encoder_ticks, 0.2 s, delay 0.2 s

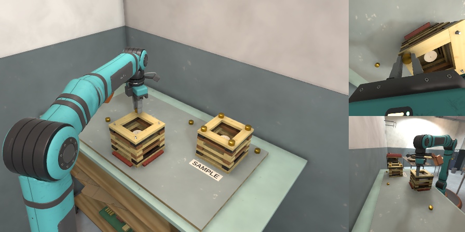R joints -33 5 92 0 83 -136, 600 356 164, 0 0 -100, -18 -98 0, 23. Base. Camera 43 -439 789, 58 59 -57, 73 -69 2
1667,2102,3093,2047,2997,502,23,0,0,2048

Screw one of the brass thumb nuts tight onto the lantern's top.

1668,2101,3097,2050,2992,891,0,0,0,2048
